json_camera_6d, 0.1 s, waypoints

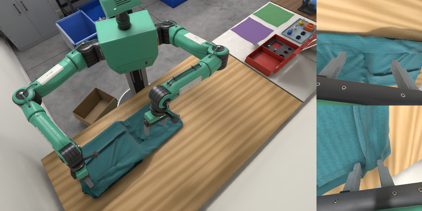R -344 386 946, 24 83 51, 53 32 -78, 32. L -14 106 889, -10 68 72, -78 40 -48, 90. Base. Camera 1900, -7 -51 -86
{"right": {"position": [-0.344, 0.386, 0.946], "rotation": [0.811, -0.462, 0.359, 0.532, 0.325, -0.782], "gripper": 0.032}, "left": {"position": [-0.014, 0.106, 0.889], "rotation": [0.615, 0.615, -0.493, -0.782, 0.396, -0.482], "gripper": 0.090}, "base": [0.000, 0.000, 0.000]}

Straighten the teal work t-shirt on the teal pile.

{"right": {"position": [-0.347, 0.381, 0.940], "rotation": [0.812, -0.458, 0.363, 0.536, 0.338, -0.773], "gripper": 0.032}, "left": {"position": [-0.014, 0.106, 0.889], "rotation": [0.619, 0.613, -0.490, -0.779, 0.400, -0.484], "gripper": 0.090}, "base": [0.000, 0.000, 0.000]}
